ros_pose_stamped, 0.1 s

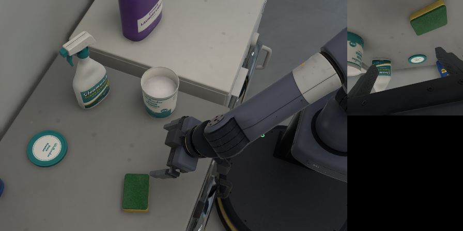R 376 -423 1017, -1 -59 -81, 99 11 -10, 110. Camera 749 -274 1892, -47 -16 -87, -36 93 2
pose: {position: {x: 0.3758, y: -0.4230, z: 1.0166}, orientation: {x: 0.623, y: 0.718, z: -0.239, w: 0.198}}
gripper: {position: 0.1100}

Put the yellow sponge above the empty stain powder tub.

pose: {position: {x: 0.4194, y: -0.4350, z: 0.9828}, orientation: {x: 0.580, y: 0.774, z: -0.166, w: 0.191}}
